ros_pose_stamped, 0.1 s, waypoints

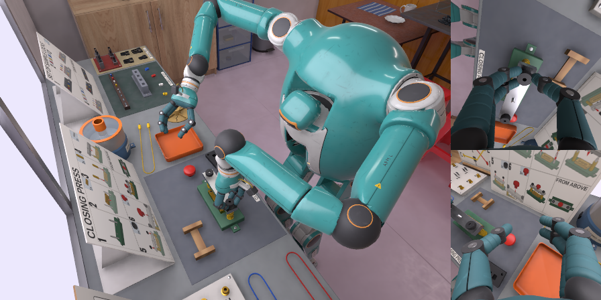R 469 -223 163, 66 47 -59, 56 -83 -2, 45, tips 0 -31 145, 12 30 146, -12 30 147. L 427 74 101, -1 -2 -100, 95 31 -1, 16, tips 0 17 145, 12 -15 146, -12 -17 146. Base. Camera 672 495 809, -34 -61 -71, -87 49 -1
right_pose: {position: {x: 0.4692, y: -0.2232, z: 0.1628}, orientation: {x: -0.852, y: -0.259, z: -0.432, w: 0.142}}
right_gripper: {position: 0.0446}
right_thumb: {thumb_x: 0.0000, thumb_y: -0.0314, thumb_z: 0.1452}
right_index: {index_x: 0.0115, index_y: 0.0302, index_z: 0.1465}
right_middle: {middle_x: -0.0115, middle_y: 0.0303, middle_z: 0.1466}
left_pose: {position: {x: 0.4274, y: 0.0738, z: 0.1006}, orientation: {x: 0.589, y: 0.808, z: -0.010, w: 0.003}}
left_gripper: {position: 0.0157}
left_thumb: {thumb_x: 0.0000, thumb_y: 0.0168, thumb_z: 0.1450}
left_index: {index_x: 0.0115, index_y: -0.0147, index_z: 0.1462}
left_middle: {middle_x: -0.0115, middle_y: -0.0173, middle_z: 0.1464}
base: {forward: 0.0000, left: 0.0000, turn_left: 0.000}

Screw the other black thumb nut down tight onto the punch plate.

right_pose: {position: {x: 0.4702, y: -0.2229, z: 0.1637}, orientation: {x: -0.853, y: -0.260, z: -0.430, w: 0.138}}
right_gripper: {position: 0.0445}
right_thumb: {thumb_x: 0.0000, thumb_y: -0.0308, thumb_z: 0.1448}
right_index: {index_x: 0.0115, index_y: 0.0299, index_z: 0.1467}
right_middle: {middle_x: -0.0115, middle_y: 0.0309, middle_z: 0.1464}
left_pose: {position: {x: 0.4274, y: 0.0733, z: 0.1008}, orientation: {x: 0.761, y: 0.648, z: -0.012, w: 0.007}}
left_gripper: {position: 0.0020}
left_thumb: {thumb_x: 0.0000, thumb_y: 0.0028, thumb_z: 0.1390}
left_index: {index_x: 0.0115, index_y: -0.0065, index_z: 0.1434}
left_middle: {middle_x: -0.0115, middle_y: -0.0066, middle_z: 0.1426}
